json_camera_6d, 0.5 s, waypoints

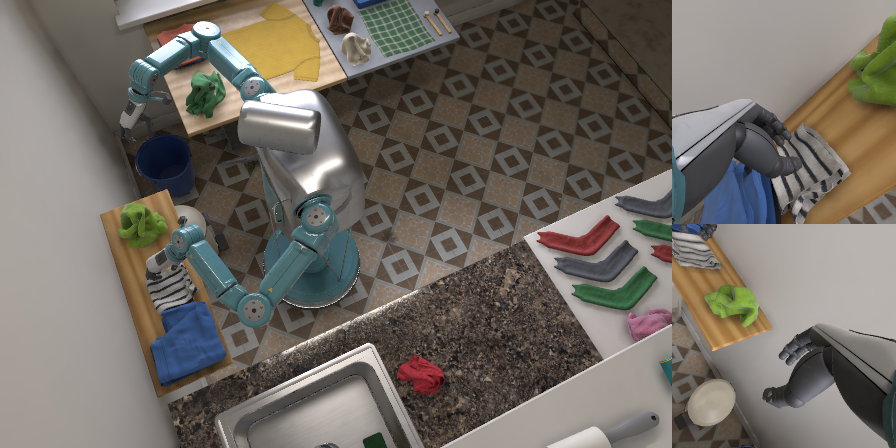R -645 -298 1677, -3 40 92, -69 66 -31, 51, tips 15 14 124, 21 80 126, 4 80 125. L -530 145 1578, -7 42 91, 91 -35 23, 31, tips 15 -24 124, 21 -70 126, 4 -70 125. Base. Camera 2539, 3 -40 -92
{"right": {"position": [-0.645, -0.298, 1.677], "rotation": [0.725, 0.640, -0.254, -0.688, 0.658, -0.306], "gripper": 0.051, "thumb": [0.015, 0.014, 0.124], "index": [0.021, 0.080, 0.126], "middle": [0.004, 0.080, 0.125]}, "left": {"position": [-0.530, 0.145, 1.578], "rotation": [-0.415, -0.838, 0.354, 0.907, -0.351, 0.231], "gripper": 0.031, "thumb": [0.015, -0.024, 0.124], "index": [0.021, -0.070, 0.126], "middle": [0.004, -0.070, 0.125]}, "base": [0.000, 0.000, 0.000]}

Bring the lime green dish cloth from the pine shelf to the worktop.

{"right": {"position": [-0.645, -0.298, 1.677], "rotation": [0.726, 0.639, -0.255, -0.687, 0.658, -0.307], "gripper": 0.052, "thumb": [0.015, 0.013, 0.124], "index": [0.021, 0.080, 0.126], "middle": [0.004, 0.080, 0.125]}, "left": {"position": [-0.664, 0.063, 1.615], "rotation": [-0.404, -0.841, 0.360, 0.914, -0.357, 0.193], "gripper": 0.031, "thumb": [0.015, -0.024, 0.124], "index": [0.021, -0.070, 0.126], "middle": [0.004, -0.070, 0.125]}, "base": [0.000, 0.000, 0.000]}
